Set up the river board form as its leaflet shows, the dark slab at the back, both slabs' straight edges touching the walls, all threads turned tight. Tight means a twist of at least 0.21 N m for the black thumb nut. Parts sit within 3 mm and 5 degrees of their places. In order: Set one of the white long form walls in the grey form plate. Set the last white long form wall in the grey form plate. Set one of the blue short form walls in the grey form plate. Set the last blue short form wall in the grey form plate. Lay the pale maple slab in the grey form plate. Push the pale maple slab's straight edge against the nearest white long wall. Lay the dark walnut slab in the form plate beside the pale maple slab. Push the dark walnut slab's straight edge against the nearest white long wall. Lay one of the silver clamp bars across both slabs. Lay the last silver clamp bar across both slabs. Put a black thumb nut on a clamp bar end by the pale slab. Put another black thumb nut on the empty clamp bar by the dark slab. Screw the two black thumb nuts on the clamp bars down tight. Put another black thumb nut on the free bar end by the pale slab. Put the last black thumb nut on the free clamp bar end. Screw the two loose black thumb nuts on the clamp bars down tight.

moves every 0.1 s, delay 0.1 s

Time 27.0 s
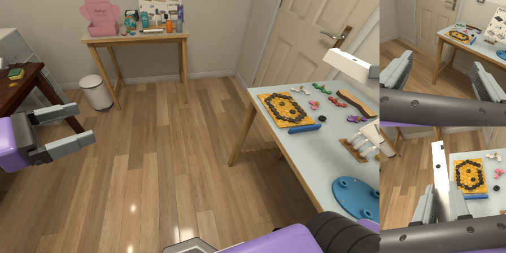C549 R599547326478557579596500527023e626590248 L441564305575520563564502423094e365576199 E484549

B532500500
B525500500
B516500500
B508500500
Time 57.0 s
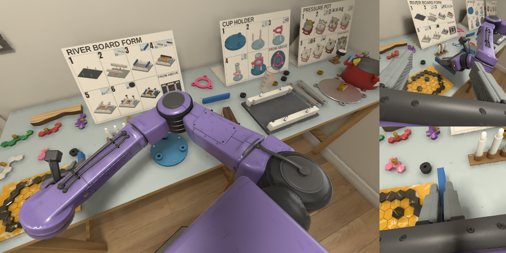C551 R410619303465557575591500542010e489578320 L375563243542520589590502457094e401591138 E460552

hold
hold
hold
R508490510
R517480522
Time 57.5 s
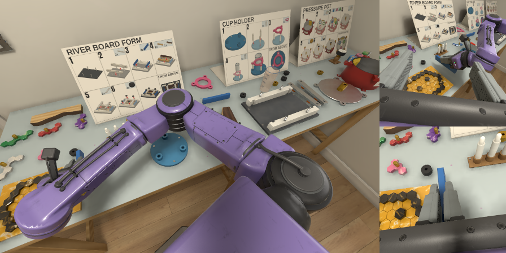C551 R410617303465557575591500542010e489577320 L375563243542520589590502457094e401591138 E460552

R527471536
R535468546
R540469553
R542473557e558495535
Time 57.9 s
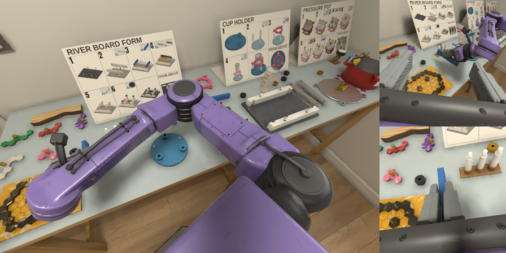C551 R416611311465557574591501543010e497573327 L375564243542520589590502457094e401591138 E460552

R544479560500501500500
R545485561
R547491562
R548494561
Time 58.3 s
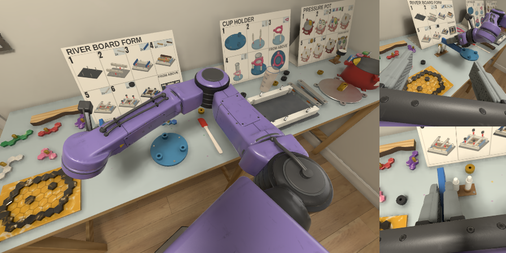C551 R428603328465557574591501542010e515572338 L375563243542520589590502457094e401590138 E460552

R550497560
R551499559
R553500558
R554500556
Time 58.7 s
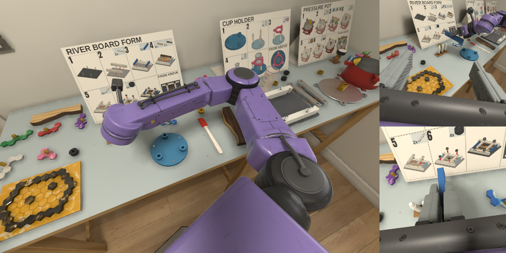C551 R443602346465557574591501542010e537575342 L375563243542520589590502457094e400590138 E460552

R556499554500501500500
R557499552e571506483
R559498550
R561498548501501499500
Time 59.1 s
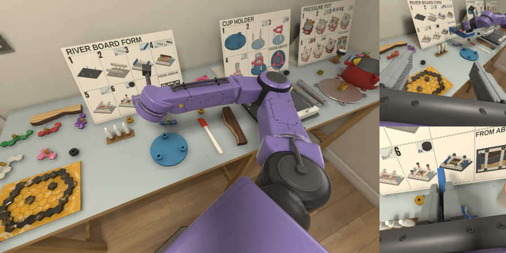C552 R459602362465557574591501541010e559578340 L375563243542520589590502457094e400590138 E460552

R563497546
R565496544
R566496541500501500500e559488461
R567496539
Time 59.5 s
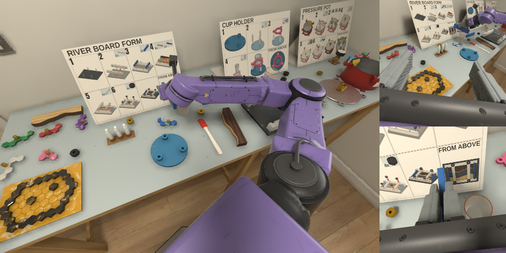C552 R474603375466557575591500541010e579577332 L375564243542520589590502457094e401591137 E460552

R568495536
R569494535
R571494533
R572495531
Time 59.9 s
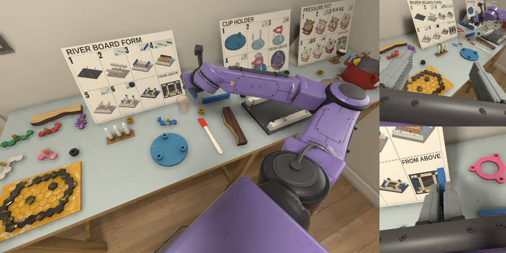C552 R497600388467557575591500540010e594572320 L375563243542520589590502457094e400590137 E460552

R572495529
R573494527500501500500
R573494526e521492461
R574494524e517491464
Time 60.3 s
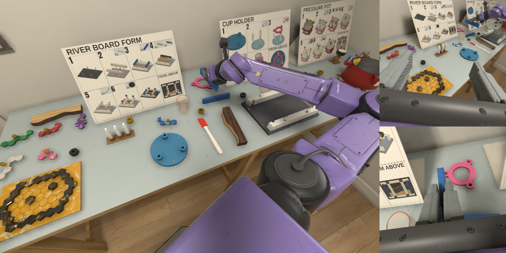C551 R518599397467557575591500540010e604569307 L375563243542520589590502457094e400590138 E460552

R574494523
R575493521
R576493519
R576492517
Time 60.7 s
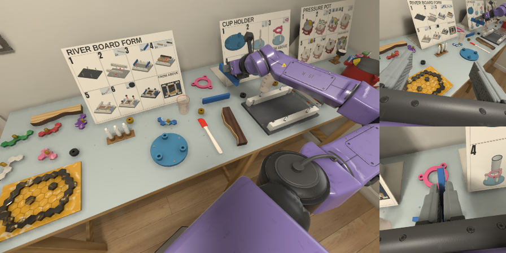C551 R539598404467557575592500540010e609567296 L375564243542520589590502457094e400591138 E460552

R576493515e507501478
R577493513e505502483
R577492510
R577492507500501500500
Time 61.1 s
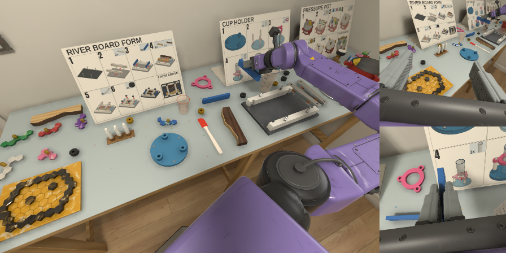C551 R562595409467557575592500540010e611567290 L375563243542520589590502457094e400591137 E460552

R577493504
R577495500
R577498496
R576501492
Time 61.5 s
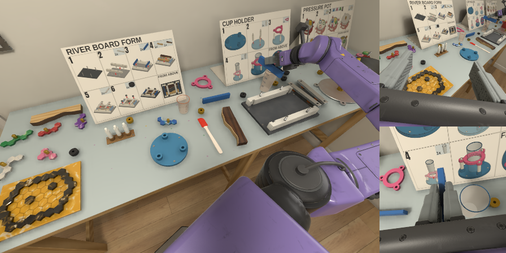C551 R585593411468557575592500539010e612570286 L375563243542520589590502457094e400590138 E460552

R574508485e502508488
R570516480
R562527473
R552537469
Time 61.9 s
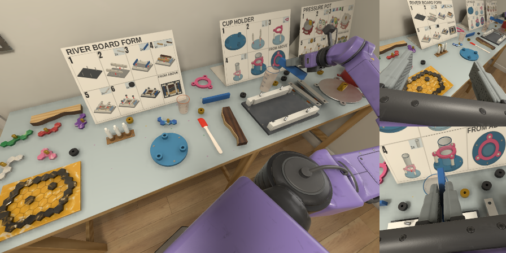C552 R607594407468557575592500539010e613573283 L375563243542520589590502457094e400590137 E460552

R538542469500501500500
R526543472
R516540478
R509535484500500500500
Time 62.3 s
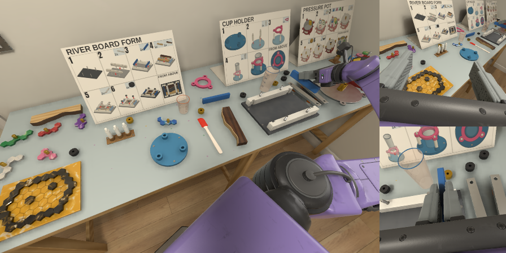C551 R621606398468557576592500538010e614578277 L375563243542520589590502457094e400590138 E460552

R505529490e499510491
R503524494
R501516497
hold
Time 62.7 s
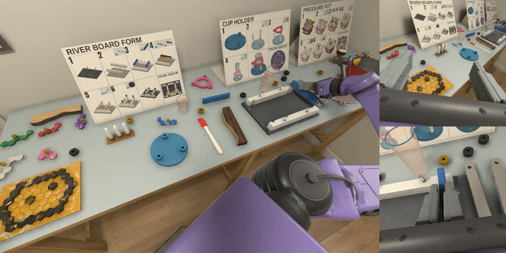C551 R623615394468557576592500538010e613582273 L375563243542520589590502457094e400590138 E460552

hold
hold
hold
R500500499
R501500499
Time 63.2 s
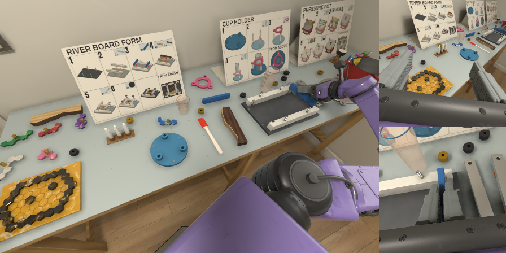C551 R623618394468557576592500538010e613583273 L375563243542520589590502457094e400590138 E460552

R501502499
R500504499
R500506499
R500507500
hold
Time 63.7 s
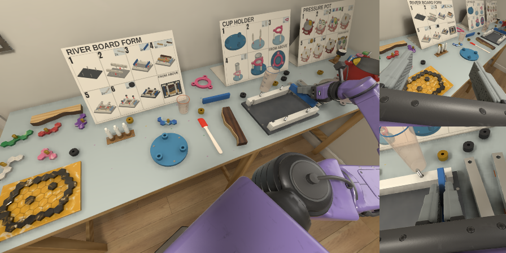C551 R623619394468557576592500538010e613584273 L375563243542520589590502457094e400590138 E460552

hold
hold
hold
hold
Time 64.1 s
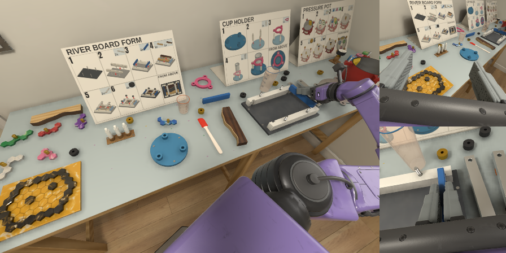C551 R623620394468557576592500538010e613584273 L375563243542520589590502457094e400590138 E460552

R500505500
R500510500
R500514500
R500514500
R500513499
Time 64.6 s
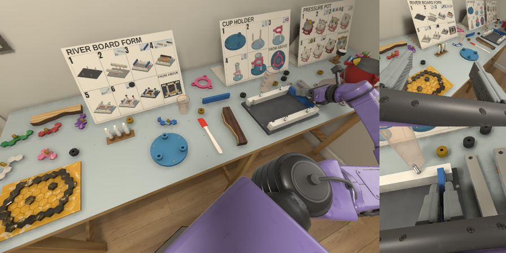C552 R623623394468557576592500538010e613585273 L375563243542520589590502457094e400590138 E460552

R500511499
hold
hold
hold
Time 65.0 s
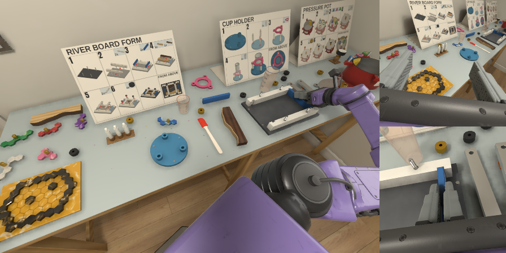C552 R623626394468557576592500538010e613587273 L375563243542520589590502457094e400590138 E460552

hold
R500500500
hold
R500500500500500500513
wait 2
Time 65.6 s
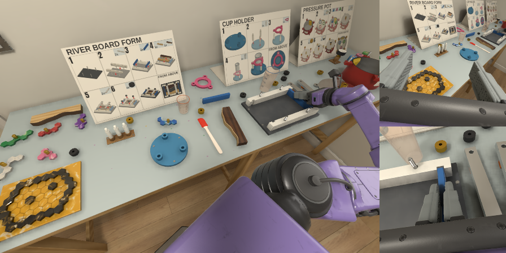C551 R623626394468557576592500538023e613587273 L375563243542520589590502457094e400590138 E460552

hold
R500498500
R500491500
R499481500500499500500
R496468500500498500500
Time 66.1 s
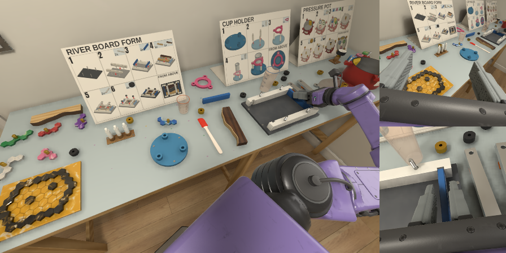C552 R623625394468557576592500538023e613587273 L375563243542520589590502457094e400590137 E460552

R490459500500495500506e503480501
R473457500500490500500
R455462501500484500500
R440473501500479500500
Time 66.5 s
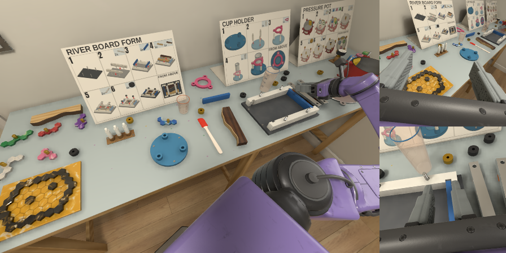C551 R619614394464557574590500543029e613582273 L375563243542520589590502457094e400590138 E460552

R433484501500475500500
R432493500500474500500
R434497500500473500500
R437499499500473500500
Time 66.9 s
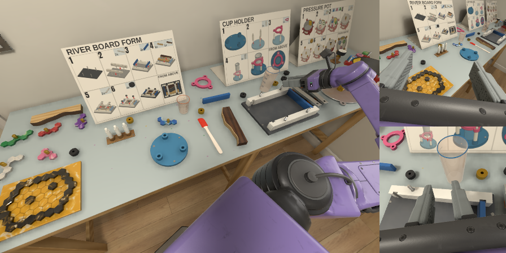C551 R601609394448557563577500564029e614580276 L375563243542520589590502457094e400591138 E460552

R440499498500473500500e496496526
R443500498500473500500e495495530
R444500498500472500500e494492531
R445500498500473500500
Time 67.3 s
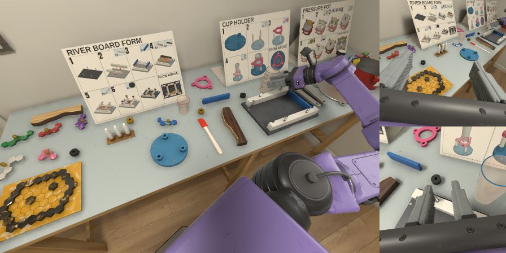C551 R583609394433557547557500582029e613580283 L375564243542520589590502457094e401591137 E460552

R446500498499473500500
R446499498500473500500
R446500497500473500500
R446500497500473500500
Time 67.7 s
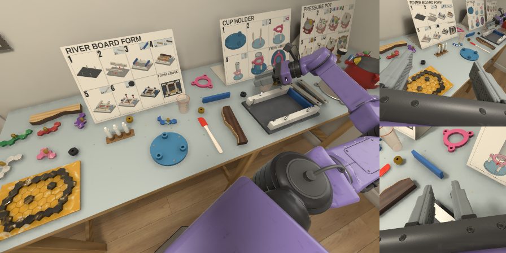C552 R567607393423558526532500595029e610577294 L375562243542520589590502457094e400590138 E460552

R445500497500473500500
R443499497500473500500
R441500497500473500500e474491544
R437502498500473500500
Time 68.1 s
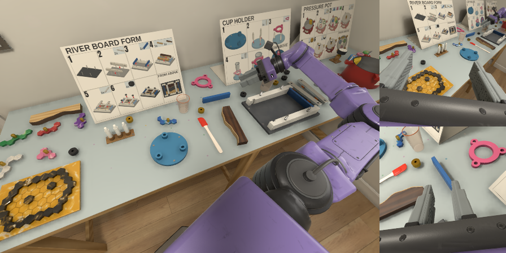C551 R550607392418558504505500600029e605576305 L375562243542520589590502457094e400590138 E460552

R435505498500474500500
R438512498500477500500
R446520498500481500500
R462527499500486500500
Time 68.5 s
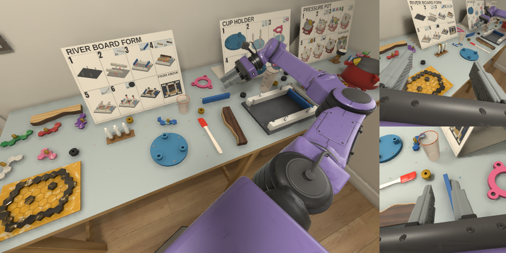C552 R532610392420558483478500598029e596574318 L375563243542520589590502457094e400590138 E460552

R477531499
R489530500500496500500
R496526500
R499518500
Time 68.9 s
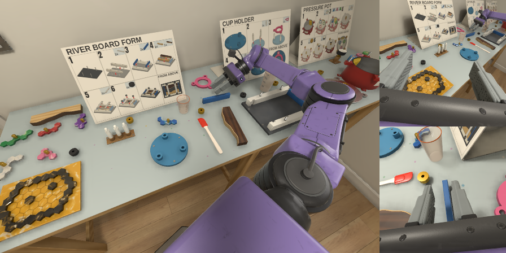C552 R524619392422558475469500595029e589574325 L375563243542520589590502457094e400590138 E460552

hold
hold
hold
hold
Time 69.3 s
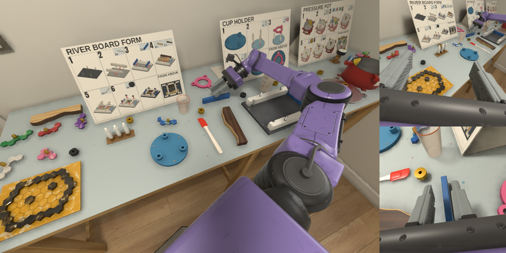C551 R524622392422558475469500595029e588575326 L375563243542520589590502457094e400590138 E460552

R500507501
R500514502
R500520502
R500520501
R500515500
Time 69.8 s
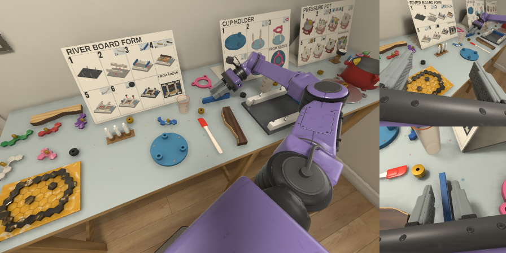C551 R524626392422558475469500595029e587575327 L375563243542520589590502457094e400590138 E460552

hold
hold
R500501500500500500470
hold
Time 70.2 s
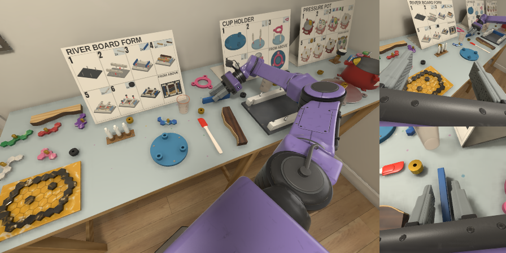C551 R524629392422558475469500595029e586576327 L375563243542520589590502457094e400590138 E460552

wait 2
R500499500
R500494500
R500487500
R500479500
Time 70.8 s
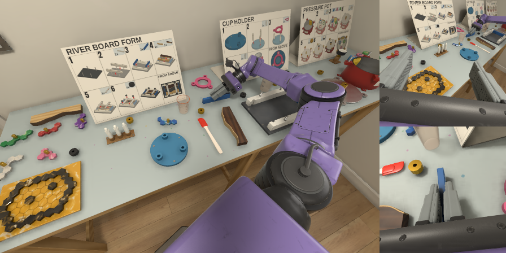C552 R524628392422558475469500595010e586576327 L375563243542520589590502457094e400590138 E460552

R500474500
R500470500
R500471500
R500477500
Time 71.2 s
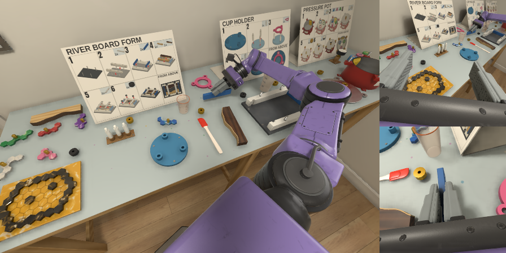C551 R524622392422558475469500595010e587575326 L375563243542520589590502457094e400590138 E460552

R500486500
hold
hold
hold
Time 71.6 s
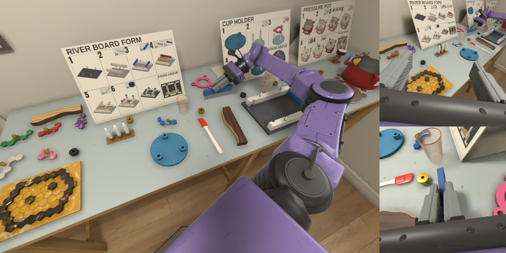C551 R524617392422558475469500595010e588574326 L375563243542520589590502457094e400590138 E460552

hold
R497492498500501500500
R493484495
R483477487500504500500
R471474479500506500500
